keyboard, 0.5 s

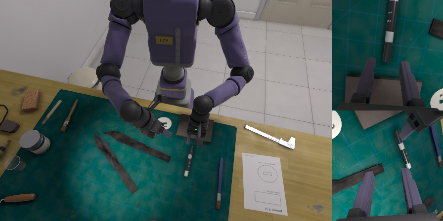R -33 637 288, 51 86 0, 75 -45 -48, 36. L 81 715 280, -12 91 -40, -97 -2 25, 32. Camera 788, -3 86 51, 100 4 0

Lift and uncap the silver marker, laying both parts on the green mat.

L> a2 f2 s1 k1 e1 l1
